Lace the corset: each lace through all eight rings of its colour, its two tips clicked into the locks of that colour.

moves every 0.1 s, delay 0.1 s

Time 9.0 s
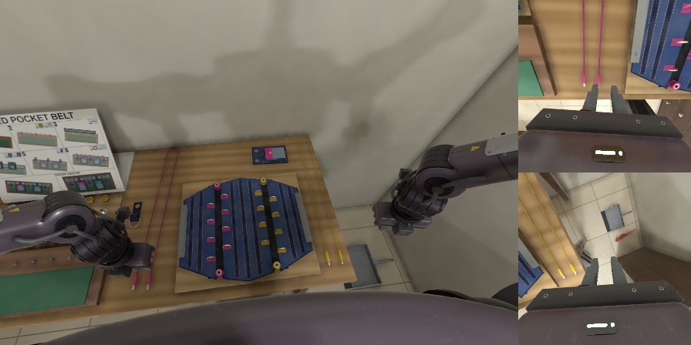C555 R595658311518598509597484484023e615525284 L427667288500600500600500503023e375557251

R529494489501509498500e518504472
R525497486501509500500e517507472
R519501484500508501500e516510473
R512505482499508502500e516515474
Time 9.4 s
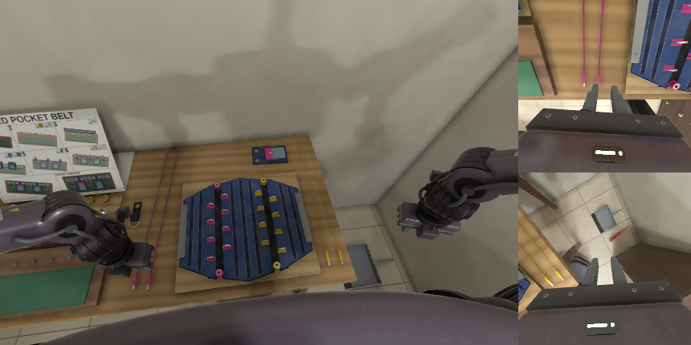C555 R608655307521597508594483470023e623525272 L427667288500600500600500503023e375557252

R505508482499507503500e515519475
R499510483499506504500e513522477
R492511485498505504500e512524480
R486511487498504505500e510526484
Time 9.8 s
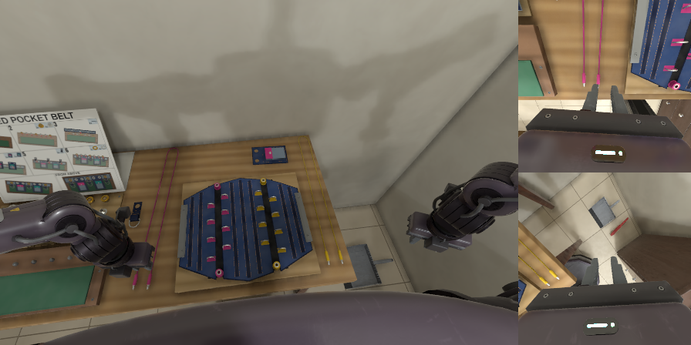C555 R610659300516599504591487460023e630534258 L427667288500600500600500503023e375557252

R481512490499503506500e508527487
R476512493499501506500e507530489
R472512494498499506500e505531493
R469511497499498506500e503529499
